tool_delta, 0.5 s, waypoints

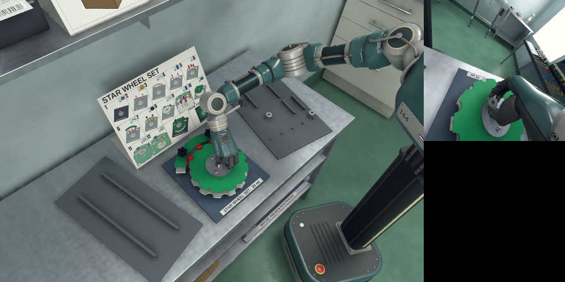R 62 948 617, 0 100 0, 40 1 -92, 16, tips 12 32 123, 24 64 125, 5 62 124, -10 41 58, -21 40 53. Base. Camera 1812, 0 80 59, 100 -1 0

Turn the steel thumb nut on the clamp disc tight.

R501501500500499546484t511536482i497481493m500486493r500501498l500501499 B500500500
